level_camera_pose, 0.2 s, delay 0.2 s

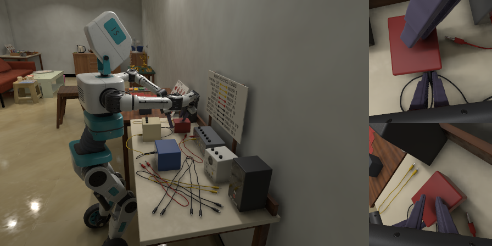R 8 586 1614, -26 80 53, 65 56 -52, 25. L -73 647 1588, 28 96 6, 20 0 -98, 11. Base. Camera 696, 1 36 93, 100 -4 0
R502647654474580553565556448025 L482662647528596506520500402011 B500500500

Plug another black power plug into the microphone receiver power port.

R502650653473581552565555448026 L481662647527596506520500402023
